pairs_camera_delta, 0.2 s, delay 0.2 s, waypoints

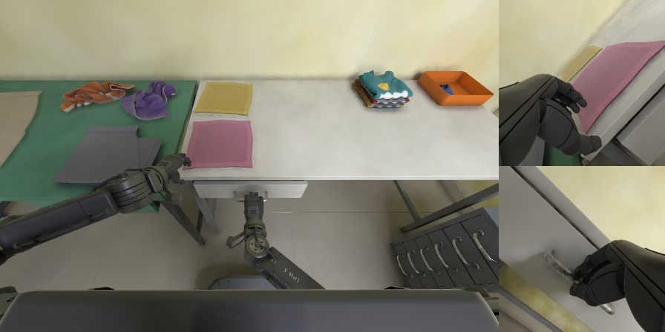R 0 128 687, -2 -7 100, -3 -100 -7, 0, tips 14 34 104, 20 46 105, 4 45 105, -10 48 102, -23 46 92. L -202 20 581, 7 31 95, -20 94 -29, 43, tips 12 -11 104, 18 -67 105, 3 -67 105, -11 -67 102, -23 -69 92. Base. Head 0 54. Camera 1331, 0 -58 -81

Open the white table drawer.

R: position x=-1 y=+43 z=-34 rotation rx=+0.1 ry=-0.4 rz=+0.6 thumb thumb_x=+3 thumb_y=+32 thumb_z=-19 index index_x=-3 index_y=-15 index_z=-7 middle middle_x=+0 middle_y=-9 middle_z=-5 ring ring_x=+0 ring_y=-4 ring_z=-2 little little_x=+1 little_y=-5 little_z=-1 | L: position x=+0 y=+0 z=+0 rotation rx=+0.1 ry=+0.1 rz=+0.0 grip=-1 thumb thumb_x=+0 thumb_y=+0 thumb_z=+0 index index_x=+0 index_y=+1 index_z=+0 middle middle_x=+0 middle_y=+0 middle_z=+0 ring ring_x=+0 ring_y=+0 ring_z=+0 little little_x=+0 little_y=+0 little_z=+0 | base forward=+0 left=+0 turn_left=+0.0
